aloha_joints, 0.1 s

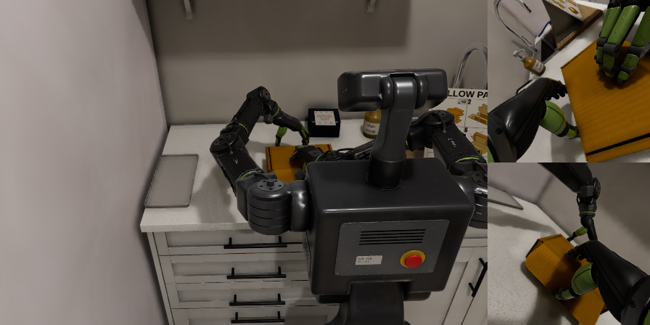R joints 89 10 -104 117 17 -82 100, 453 99 980, 42 16 -89, 84 32 45, 86, tips 13 0 125, 21 99 126, 4 102 125, -13 102 122, -27 100 105. L joints 79 21 -65 47 103 -79 -66, 614 112 973, 1 -4 -100, -7 100 -4, 82, tips 13 1 125, 20 -96 125, 4 -96 125, -12 -97 122, -28 -98 106. Torso joints 428. Base. Camera -603 257 1744, 82 2 -56, 0 -100 -4
[1.376, 0.370, -1.142, 0.818, 1.805, -1.385, -1.144, 0.85, 0.013, 0.001, 0.125, 0.020, -0.096, 0.125, 0.004, -0.096, 0.125, -0.012, -0.097, 0.122, -0.028, -0.098, 0.106, 1.549, 0.177, -1.821, 2.043, 0.305, -1.434, 1.740, 0.90, 0.013, 0.000, 0.125, 0.021, 0.099, 0.126, 0.004, 0.102, 0.125, -0.013, 0.102, 0.122, -0.027, 0.100, 0.105, 0.428, 0.000, 0.000, 0.000]

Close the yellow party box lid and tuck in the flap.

[1.374, 0.373, -1.143, 0.823, 1.804, -1.384, -1.142, 0.87, 0.015, 0.002, 0.125, 0.020, -0.096, 0.125, 0.004, -0.095, 0.125, -0.012, -0.097, 0.122, -0.028, -0.097, 0.106, 1.559, 0.167, -1.779, 2.048, 0.415, -1.447, 1.706, 0.97, 0.018, -0.007, 0.123, 0.021, 0.103, 0.125, 0.004, 0.102, 0.125, -0.012, 0.102, 0.122, -0.028, 0.101, 0.104, 0.428, 0.000, 0.000, 0.000]
